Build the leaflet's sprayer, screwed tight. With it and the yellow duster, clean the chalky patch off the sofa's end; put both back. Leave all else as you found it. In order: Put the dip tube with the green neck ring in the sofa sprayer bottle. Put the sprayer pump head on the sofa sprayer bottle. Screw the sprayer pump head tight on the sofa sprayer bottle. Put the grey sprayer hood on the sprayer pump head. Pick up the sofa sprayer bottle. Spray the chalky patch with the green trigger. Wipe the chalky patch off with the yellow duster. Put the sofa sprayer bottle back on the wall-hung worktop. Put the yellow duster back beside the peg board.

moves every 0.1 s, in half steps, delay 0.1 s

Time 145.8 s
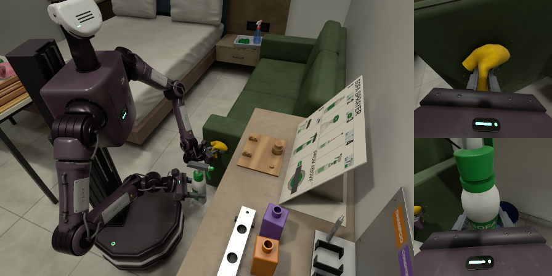C542 R488718407590542512513500401059e398668332 L502761510561541568567520428019e450665522

hold
hold
L508530506
L517558504
L536546494
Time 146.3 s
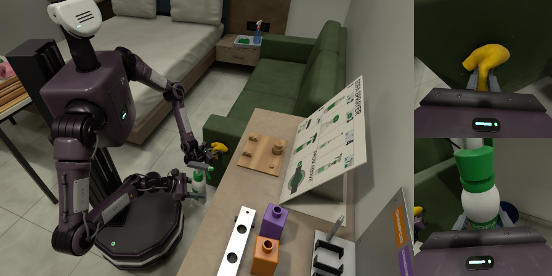C542 R488718407590542512513500401059e398668332 L503766510560541568567520429019e450667520

L556516486
L556476486
L536446494
L501436508
L468444523
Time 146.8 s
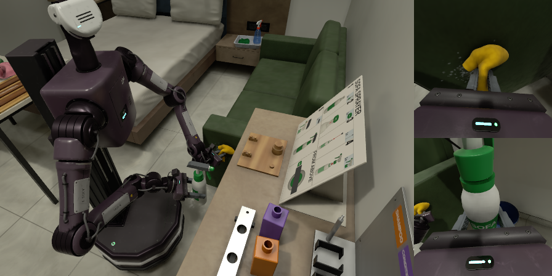C542 R488718407590542512513500401059e398668332 L513764506560542568567520428019e451668512

L449480533
L446518533
L469548521
L502562507
L535546492
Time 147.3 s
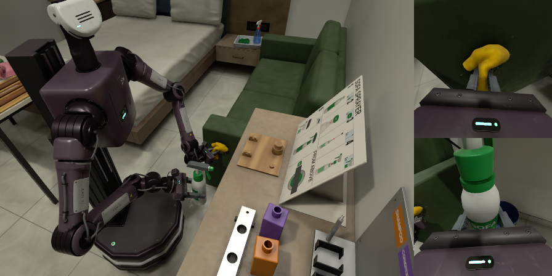C542 R488718407590542512513500401059e398668332 L504768510561541568567520428019e449669516

L554516485
L553476486
L536446494
L501436508
L468444523
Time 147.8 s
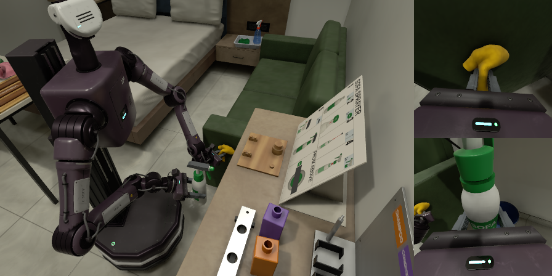C542 R488718407590542512513500401059e398668332 L513764506560542568567520428019e451668512

L449480530
L448518532
L469548521
L501562508
L534546494
